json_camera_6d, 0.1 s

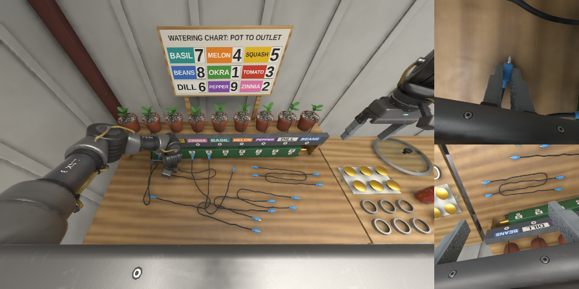R 465 -27 457, 0 62 79, -100 0 0, 110. L -286 170 839, -36 53 77, 17 -78 61, 12. Base. Head 0 52. Camera 783, 0 -62 -79
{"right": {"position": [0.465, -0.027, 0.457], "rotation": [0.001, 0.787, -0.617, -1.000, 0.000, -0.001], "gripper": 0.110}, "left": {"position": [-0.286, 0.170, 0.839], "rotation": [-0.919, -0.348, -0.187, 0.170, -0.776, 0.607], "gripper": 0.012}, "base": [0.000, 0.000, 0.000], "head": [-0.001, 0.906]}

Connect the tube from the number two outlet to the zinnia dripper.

{"right": {"position": [0.465, -0.027, 0.457], "rotation": [0.001, 0.787, -0.617, -1.000, 0.000, -0.001], "gripper": 0.110}, "left": {"position": [-0.286, 0.166, 0.834], "rotation": [-0.922, -0.343, -0.181, 0.170, -0.777, 0.606], "gripper": 0.000}, "base": [0.000, 0.000, 0.000], "head": [-0.001, 0.906]}
